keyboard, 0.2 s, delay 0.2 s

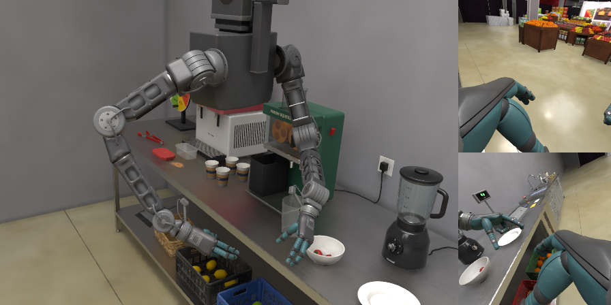R 19 779 1255, 66 53 54, 60 7 -80, 96, tips 15 -12 123, 23 106 124, 6 106 125, -10 40 66. L 216 771 1222, -60 80 -9, -21 -4 98, 96, tips 15 12 123, 23 -106 124, 6 -106 125, -10 -40 67. Base. Camera 941, 2 34 94, 100 -5 0

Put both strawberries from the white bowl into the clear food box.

B 35 -12 6.9
